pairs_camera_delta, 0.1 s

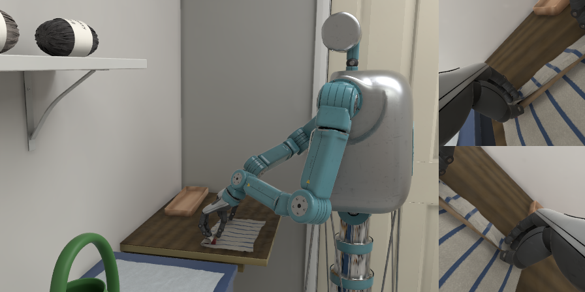R 28 268 1724, -1 98 17, -97 -5 25, 15, tips 15 32 124, 21 62 125, 4 61 125. L -19 299 1549, -1 98 18, 97 5 -24, 16, tips 15 -32 124, 21 -62 125, 4 -63 125. Base. Camera 600, 1 -98 -18

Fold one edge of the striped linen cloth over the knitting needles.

R: position x=+2 y=-4 z=-1 rotation rx=-0.1 ry=+0.1 rz=+0.0 grip=+1 thumb thumb_x=+0 thumb_y=+0 thumb_z=+0 index index_x=+0 index_y=+0 index_z=+0 middle middle_x=+0 middle_y=+0 middle_z=+0 | L: position x=+2 y=-3 z=-1 rotation rx=+0.1 ry=+0.0 rz=+0.0 grip=+1 thumb thumb_x=+0 thumb_y=-1 thumb_z=+0 index index_x=+0 index_y=+1 index_z=+0 middle middle_x=+0 middle_y=-4 middle_z=+1
